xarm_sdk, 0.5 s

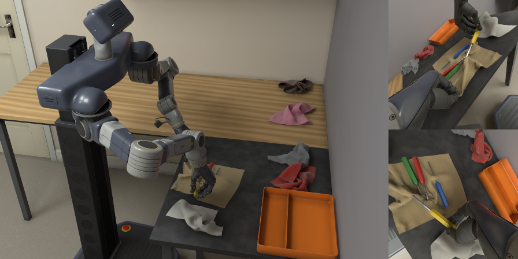R 392 -89 55, -38 -22 -90, 80 40 -44, 11, tips 17 34 125, 18 60 127, 3 60 126, -13 49 122, -27 52 110. L 280 142 27, -2 -8 -100, -96 28 0, 0, tips 16 -47 123, 24 -52 126, 4 -47 125, -13 -47 122, -27 -49 109. Base. Camera 761 -1295 1129, -25 81 -54, 96 29 -1
right.set_servo_cartesian([392.0, -88.8, 54.7, -154.0, 1.5, 117.4])
right.set_gripper_position(94)
right.move_thumb(16.7, 34.3, 124.6)
right.move_index(18.3, 60.3, 126.9)
right.move_middle(3.3, 59.5, 126.4)
right.move_ring(-12.9, 49.5, 122.1)
right.move_little(-27.3, 51.8, 109.5)
left.set_servo_cartesian([279.7, 141.7, 27.2, 179.9, -4.7, -106.4])
left.set_gripper_position(0)
left.move_thumb(15.6, -46.6, 123.3)
left.move_index(24.3, -51.6, 126.2)
left.move_middle(3.9, -46.9, 125.0)
left.move_ring(-12.8, -46.6, 121.8)
left.move_little(-27.1, -48.9, 109.3)
base.move(0.0, 0.0, 0.0)

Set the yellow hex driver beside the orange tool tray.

right.set_servo_cartesian([385.4, -79.2, 68.5, -170.4, 1.1, 117.4])
right.set_gripper_position(2)
right.move_thumb(15.2, 74.2, 103.7)
right.move_index(20.1, 30.3, 113.0)
right.move_middle(4.8, 43.3, 117.7)
right.move_ring(-12.9, 50.3, 122.0)
right.move_little(-27.2, 52.2, 109.5)
left.set_servo_cartesian([279.7, 141.6, 27.3, 179.9, -4.7, -106.5])
left.move_thumb(17.2, -63.9, 114.6)
left.move_index(19.6, -36.0, 120.1)
left.move_middle(5.0, -41.4, 122.6)
left.move_ring(-12.8, -46.5, 121.8)
